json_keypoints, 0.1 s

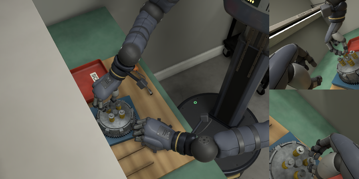R 570 -264 113, -1 -1 -100, 95 -31 -1, 14, tips 14 33 124, 23 61 125, 5 63 125, -9 40 60, -21 39 54. L 611 -91 181, 15 -60 -79, -19 76 -62, 13, tips 15 -27 124, 15 -66 125, 7 -43 74, -10 -40 66, -21 -39 60. Base. Camera 999 203 1117, -44 -36 -82, -63 78 0
{"right": {"points": [571.5, -263.2, 233.0, 554.1, -258.8, 113.2, 586.6, -269.2, 112.9], "thumb": [13.9, 32.8, 123.7], "index": [23.4, 60.9, 124.6], "middle": [5.5, 62.8, 125.5], "ring": [-9.3, 40.2, 59.8], "little": [-21.0, 39.2, 54.5]}, "left": {"points": [593.8, -19.5, 275.9, 608.3, -78.9, 171.4, 614.5, -103.7, 191.5], "thumb": [14.7, -27.2, 124.0], "index": [15.2, -66.2, 125.0], "middle": [6.6, -43.4, 74.0], "ring": [-9.6, -40.5, 66.1], "little": [-21.4, -38.9, 59.7]}, "base": [0.0, 0.0, 0.000]}

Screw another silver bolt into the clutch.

{"right": {"points": [571.4, -264.2, 233.9, 553.0, -267.6, 114.0, 588.2, -260.3, 113.7], "thumb": [14.3, 31.4, 123.8], "index": [23.5, 62.2, 125.7], "middle": [6.5, 62.9, 125.5], "ring": [-10.3, 41.2, 63.8], "little": [-20.6, 38.6, 56.6]}, "left": {"points": [594.1, -19.1, 275.4, 608.5, -78.4, 170.8, 614.7, -103.4, 190.9], "thumb": [14.9, -27.2, 124.0], "index": [15.1, -66.4, 125.0], "middle": [6.5, -43.3, 73.6], "ring": [-9.6, -40.3, 65.8], "little": [-21.2, -39.0, 59.8]}, "base": [0.2, -0.1, 0.000]}
